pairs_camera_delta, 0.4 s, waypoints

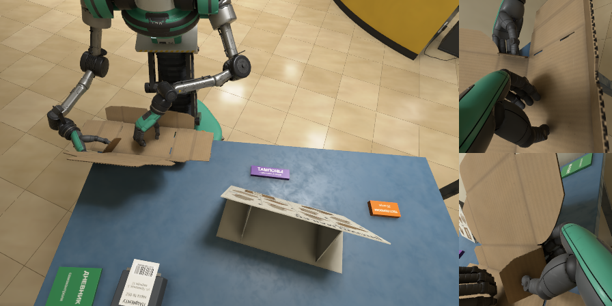R -461 -14 924, 92 12 36, 6 88 -47, 38, tips 15 22 124, 21 82 125, 4 67 126, -12 66 122, -27 68 110. L -327 -59 995, 0 73 68, 90 -30 32, 40, tips 14 -19 124, 21 -75 126, 4 -74 125, -13 -75 122, -28 -77 109. Base. Camera 1631, 4 -52 -85

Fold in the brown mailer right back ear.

R: position x=+15 y=-6 z=+8 rotation rx=+2.8 ry=+1.2 rz=+4.9 grip=-14 thumb thumb_x=+1 thumb_y=+8 thumb_z=-1 index index_x=+0 index_y=-7 index_z=+0 middle middle_x=+0 middle_y=-3 middle_z=-1 ring ring_x=+0 ring_y=+2 ring_z=+0 little little_x=+0 little_y=+1 little_z=+0 | L: position x=+1 y=+6 z=+13 rotation rx=+0.6 ry=-0.6 rz=+0.1 grip=+6 thumb thumb_x=+10 thumb_y=+5 thumb_z=+0 index index_x=+0 index_y=+0 index_z=+0 middle middle_x=+0 middle_y=+0 middle_z=+0 ring ring_x=+0 ring_y=+0 ring_z=+0 little little_x=+0 little_y=+0 little_z=+0 | base forward=+0 left=+0 turn_left=+0.0
